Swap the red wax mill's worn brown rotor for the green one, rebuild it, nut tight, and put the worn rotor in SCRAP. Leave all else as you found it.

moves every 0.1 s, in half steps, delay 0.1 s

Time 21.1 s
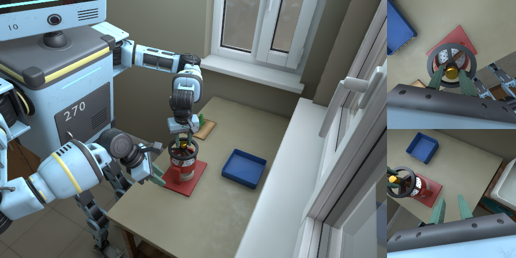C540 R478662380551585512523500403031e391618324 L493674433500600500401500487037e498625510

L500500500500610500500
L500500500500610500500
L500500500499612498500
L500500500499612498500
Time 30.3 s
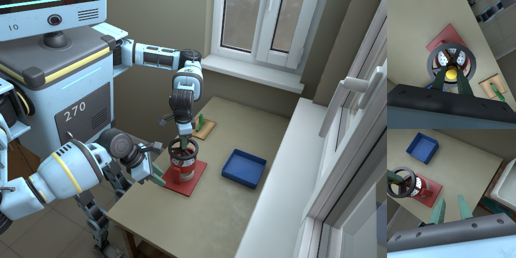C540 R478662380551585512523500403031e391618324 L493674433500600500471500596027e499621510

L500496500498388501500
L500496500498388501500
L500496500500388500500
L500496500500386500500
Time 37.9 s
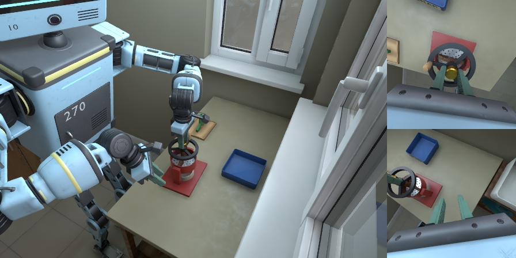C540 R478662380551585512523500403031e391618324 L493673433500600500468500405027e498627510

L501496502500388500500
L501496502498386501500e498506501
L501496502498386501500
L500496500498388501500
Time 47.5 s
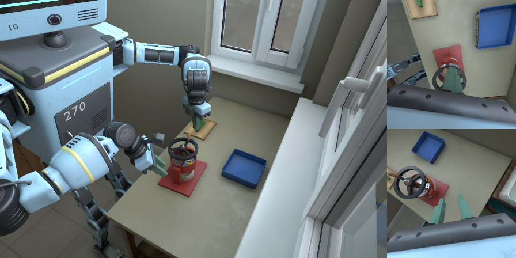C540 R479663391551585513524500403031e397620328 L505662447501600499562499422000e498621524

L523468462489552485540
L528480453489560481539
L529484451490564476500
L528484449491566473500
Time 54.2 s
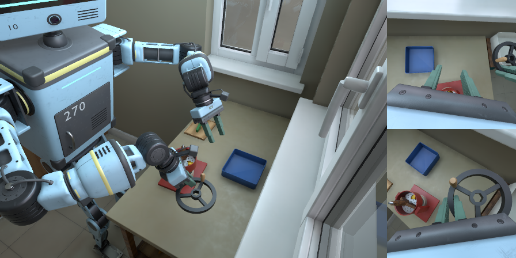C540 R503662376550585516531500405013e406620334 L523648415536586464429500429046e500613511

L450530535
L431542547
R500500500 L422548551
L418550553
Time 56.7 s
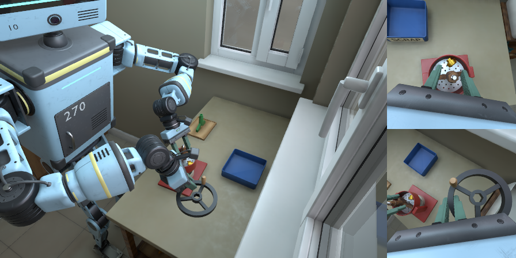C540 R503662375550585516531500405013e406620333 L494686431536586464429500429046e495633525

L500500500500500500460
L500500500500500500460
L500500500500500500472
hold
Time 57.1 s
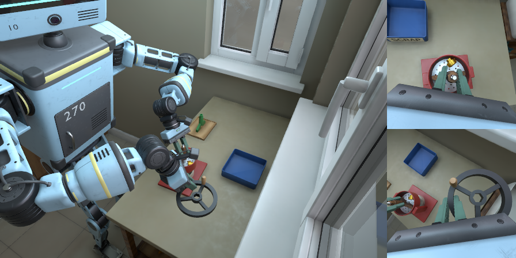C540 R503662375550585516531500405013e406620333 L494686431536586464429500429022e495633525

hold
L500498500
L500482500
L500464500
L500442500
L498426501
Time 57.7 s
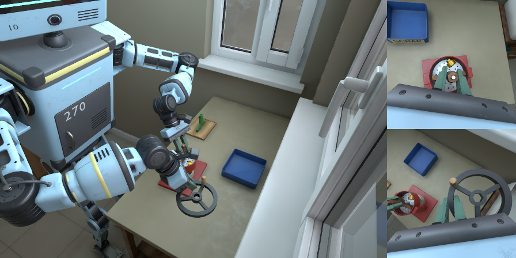C540 R503662375550585516531500405013e406620333 L495683431536586464429500429021e495631525

L498416501
L500416500e509452496
L503424501
L510436502
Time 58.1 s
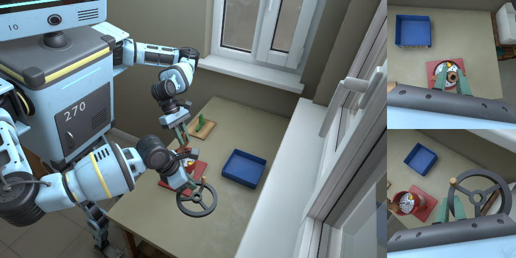C540 R503662375550585516531500405013e406620333 L494666431536586464429500429021e497623525

L528470503501496502500
L547502504500492500500
L568528506500490500500
L583542510500490500500
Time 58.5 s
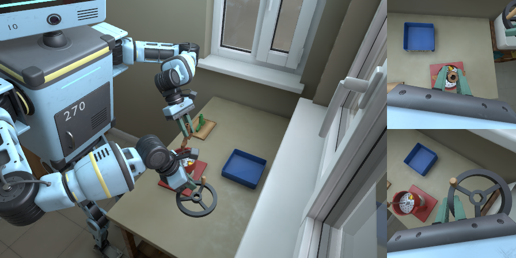C540 R503662375550585516531500405013e406620334 L500658432537586465431500427021e498619526

L590550512500488500500
L592552511500488500500
L592552511500488500500e498514501
L594552512499486498500e500512496
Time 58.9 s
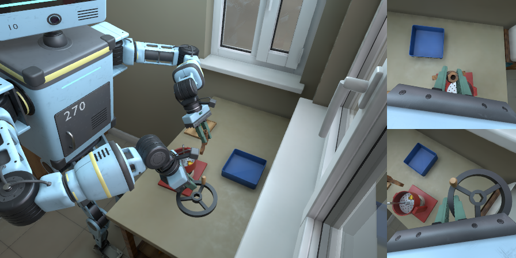C540 R503662375550585516531500405013e406620334 L519669434539587469438500422021e496623528

L592552511499486498500
L592550511499488498500
L592550511499488498500
L592552511499486498500
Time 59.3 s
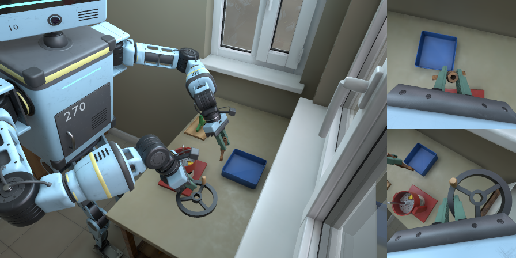C540 R503662375550585516531500405013e406620333 L539680436542586472445500416021e496626526

L589550510499486498500
L582544508499488498500
L564536507499492498500
L545524504499494498500
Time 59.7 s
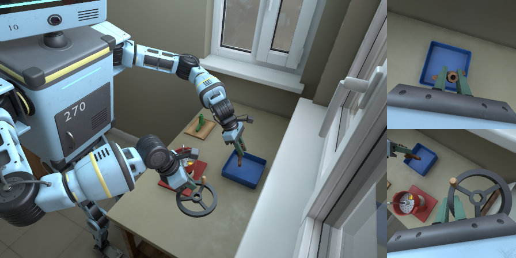C540 R503662375550585516531500405013e406620333 L558691438545586477454500411021e496631518

L524512501
hold
hold
hold
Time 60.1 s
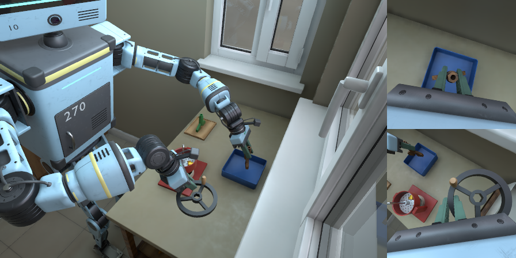C540 R503662375550585516531500405013e406620333 L564694439546586477456500410021e496632514

L498522501
L497544499
L498554496
L500544496500500500500
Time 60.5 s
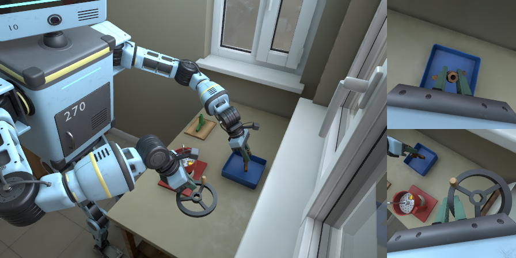C540 R503662375550585516531500405013e406620333 L564700438546586477456500410021e496635513

L499534498
L498522501
L498512501
hold
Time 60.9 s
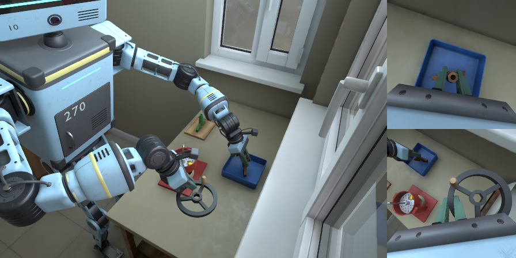C540 R503662375550585516531500405013e406620333 L564707438546586478456500410021e495638511

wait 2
L501500502
L501502502
hold
L500504500
hold
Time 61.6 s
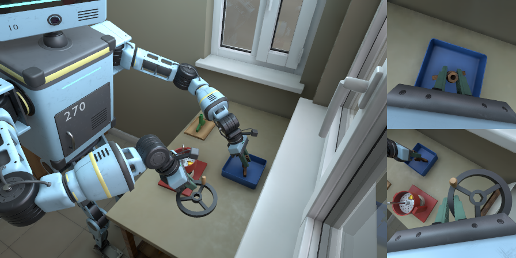C540 R503662375550585516531500405013e406620333 L564707438546586478456500410021e494638510

hold
L500504500500500500513
hold
hold
hold
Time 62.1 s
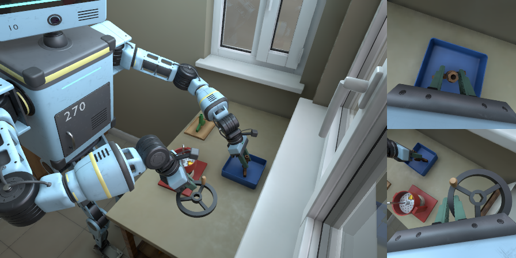C540 R503662375550585516531500405013e406620333 L564708438546586478456500410034e494639510

L494486502
L485466506e507478525
L477444512
L469432513
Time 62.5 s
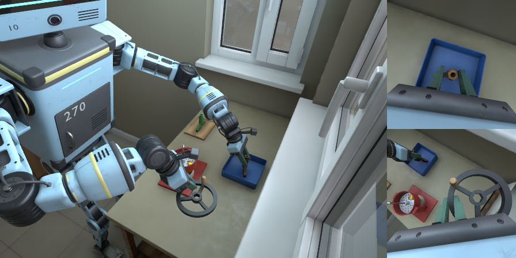C540 R503662375550585516531500405013e406620333 L562704439546586478456500410034e495637513

L463434511506512499500
L460446504517528499500
L457466497527546497500
L455480491533560497500
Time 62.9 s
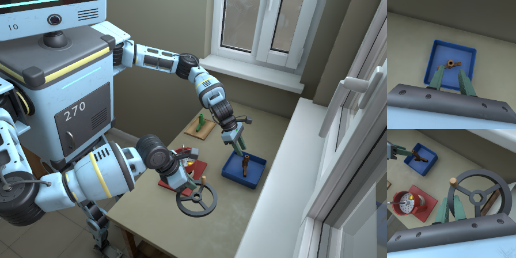C540 R503662375550585516531500405013e406620333 L556692441546586478451504413034e496630521

L454488489537568495500
L456488488537570495500
L456490488536570498500
L456490488534570498500e507472486
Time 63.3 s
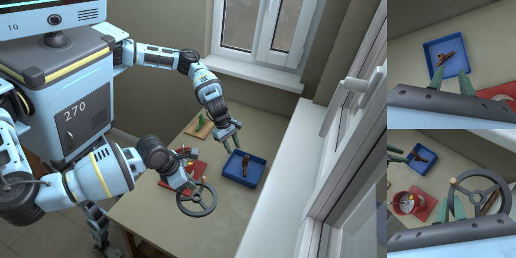C540 R503662375550585516531500405013e406620333 L545687439538590481416526453034e497625521

L455490487532572497500
L455490487530574498500
L456490488530574500500
L456492488529572501500
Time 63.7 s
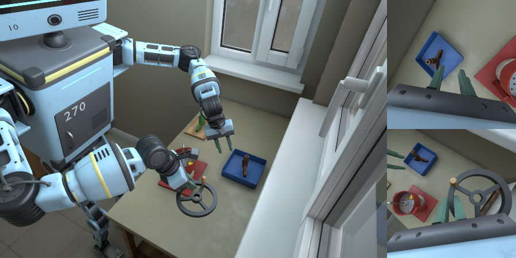C540 R503662375550585516531500405013e406620333 L537686437532594484405532502034e499620519

L455490487526574500500
L455490487525576502500
L456488488523576503500
L456490488521576504500
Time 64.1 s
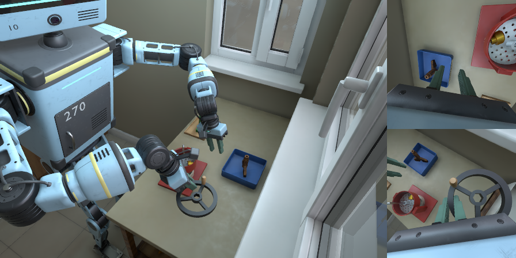C540 R503662375550585516531500405013e406620333 L526683434523597489427525563034e499616515

L456490488519576503500e501480482
L456490488517576504500
L456488488518576506500
L454490489516578506500
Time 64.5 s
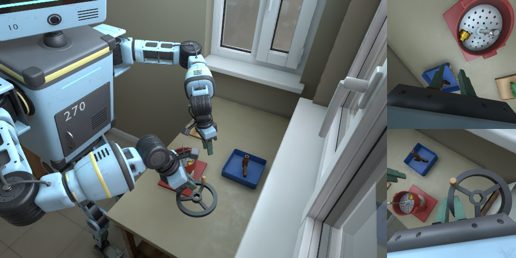C540 R503662375550585516531500405013e406620333 L517681432515599492473512595034e500612512

L456490488514578507500
L456490488512576508500
L456492488509574507500
L459496490508572508500
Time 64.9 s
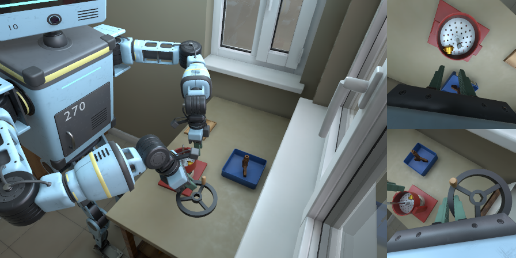C540 R503662375550585516531500405013e406620333 L508679430508600496522502597034e500611508

L466510491508560508500
L477528492504542505500
L488542497502522504500
L496546500
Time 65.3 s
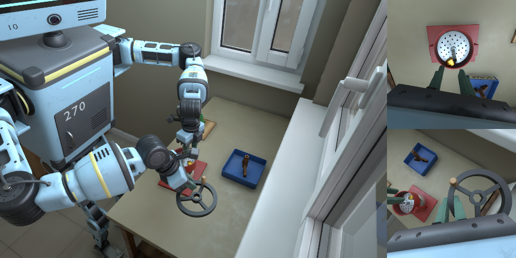C540 R503662375550585516531500405013e406620333 L500681427501600500567500574034e499612504

L500534500500502500500
hold
L500502500
hold
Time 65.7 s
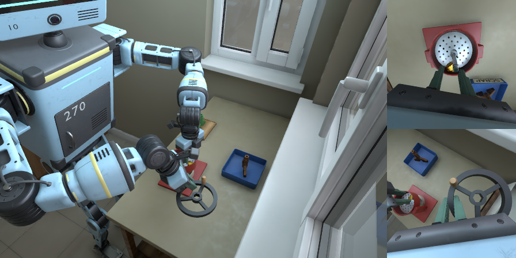C540 R503662375550585516531500405013e406620333 L499688427500600500570500571034e499616503

hold
L499504503500496500500
L495510504500494500500
L494516502
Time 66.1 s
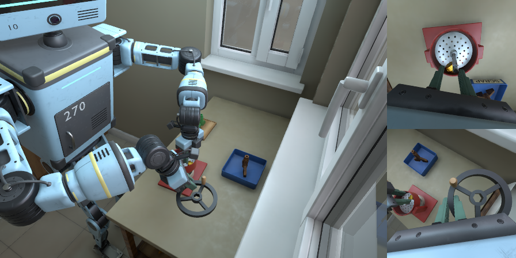C540 R503662375550585516531500405013e406620333 L499688428500600500569500573034e499616503

L498520501500498500500
L500522500
L500522500e500504496
L500520500
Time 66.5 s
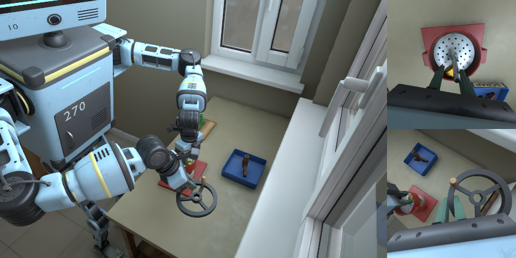C540 R503662375550585516531500405013e406620333 L498692428500600500568500574034e499618503

L502518499
L500512500
L500504500
hold
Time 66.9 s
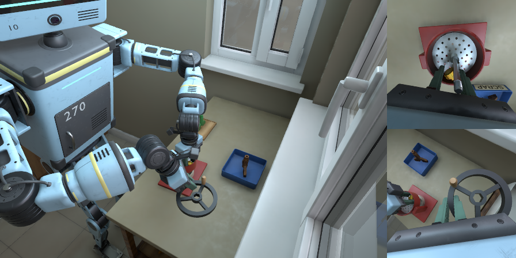C540 R503662375550585516531500405013e406620333 L498696428500600500568500574034e499619502

hold
L501500502500500500466
hold
L500500500
hold
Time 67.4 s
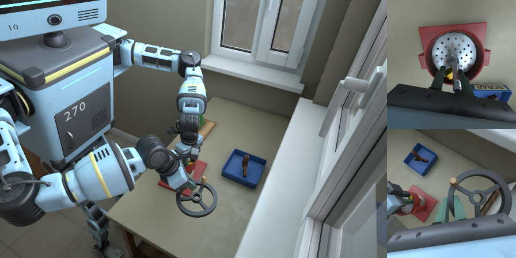C540 R503662375550585516531500405013e406620333 L498696428500600500568500574029e499619503

L500494500
L498482501
L498468501
L500456500
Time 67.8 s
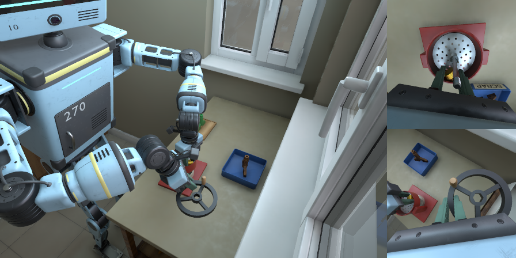C540 R503662375550585516531500405013e406620333 L498693428500600500568500574029e499618503

L500454500
L500460500
L498474501
L499488498
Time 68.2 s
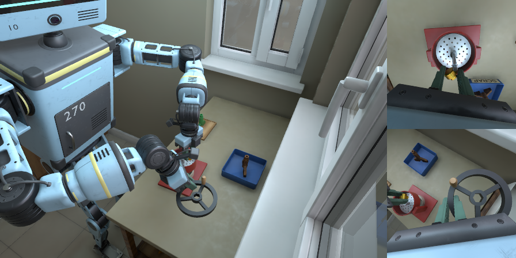C540 R503662375550585516531500405013e406620333 L498684428500600500568500574029e499614504

hold
hold
hold
L518488501500498500500
L536480502500490500500
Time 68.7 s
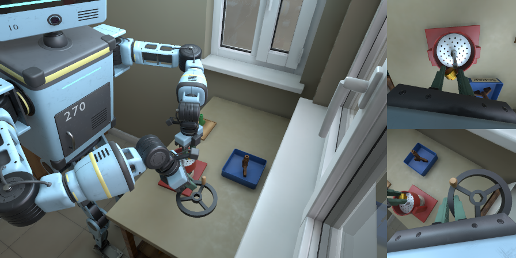C540 R503662375550585516531500405013e406620333 L498684428500600500568500574029e499613504

L541482510500472500500
L535492522500452500500
L528500529500434500500
L521504534498424501500
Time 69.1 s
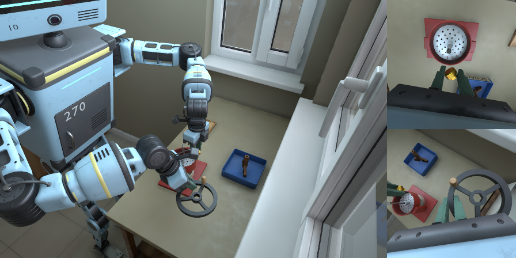C540 R503662375550585516531500405013e406620333 L506680430500600500552500586029e500612506

L518508536498422501500e501500532
L517510534500422500500e499498529
L517510534500420500500
L517510534500420500500
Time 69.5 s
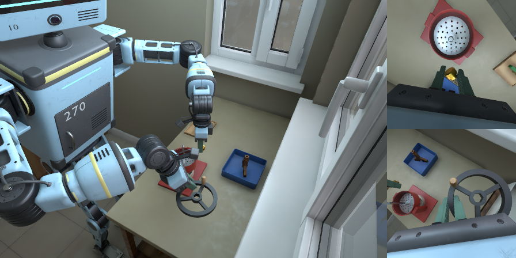C540 R503662375550585516531500405013e406620333 L510682437500600500497500600029e500612513

L517510534500422500500
L518510536500422500500
L515510535498422501500
L516510537498420501500
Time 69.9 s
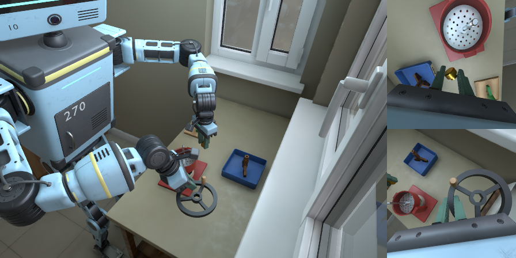C540 R503662375550585516531500405013e406620333 L513684444500600500448500586029e499614519

L518508536501420502500e497500528
L517508534501420502500e495498524
L517508534500420500500e494502527
L517510534500420500500e494504527
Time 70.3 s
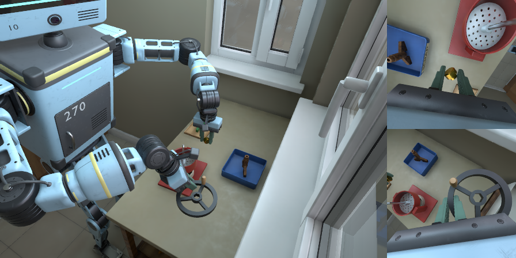C540 R503662375550585516531500405013e406620333 L517686452500600500409500542029e498614526

L515514535500422500500e496506526
L517514534500422500500e493506525
L516516532500420500500e492506523
L516518532500420500500
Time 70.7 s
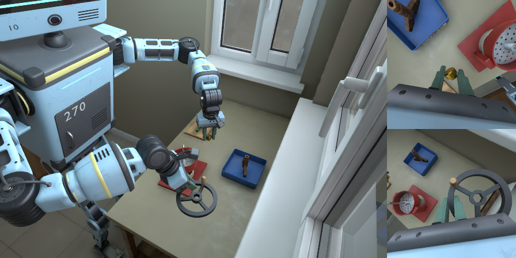C540 R503662375550585516531500405013e406620333 L521689460500600500403500477029e497616531

L514526533500420500500
L514528529498422501500
L513536529500420500500
L514544527500422500500
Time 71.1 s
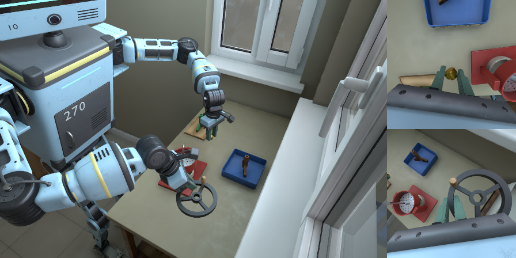C540 R503662375550585516531500405013e406620334 L524694467500600500433500426029e495618536

L511558521500422500500
L510570518500426500500e498526496
L505570511500448500500e498526490
L502560504499472498500e499526487
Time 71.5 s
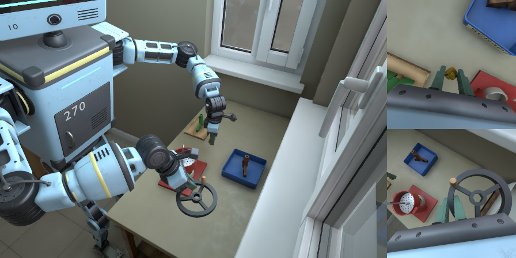C540 R503662375550585516531500405013e406620333 L526706471500600500483500401029e494624536

L500540500499490498500
L498530501
hold
hold
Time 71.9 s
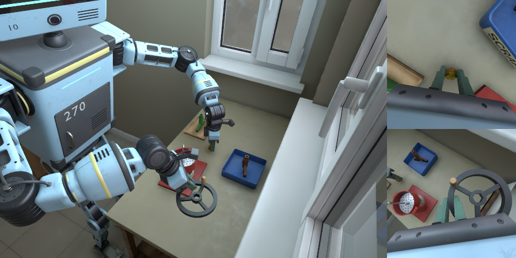C540 R503662375550585516531500405013e406620333 L527716472500600500496500400029e494628534

L500502500
hold
L500502500500500500515
hold
L500502500
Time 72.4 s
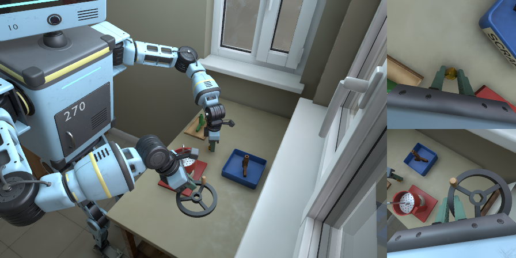C540 R503662375550585516531500405013e406620333 L527716472500600500496500400036e494628534

hold
L500498500
L500490500497496503500
L500484500495490509500
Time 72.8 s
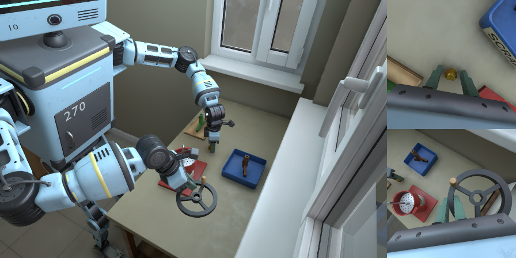C540 R503662375550585516531500405013e406620333 L527717472500600500496500400044e494628534

L501484502492482517500
L502488504487472525500
L501492506484464533500
L501492506485462535500
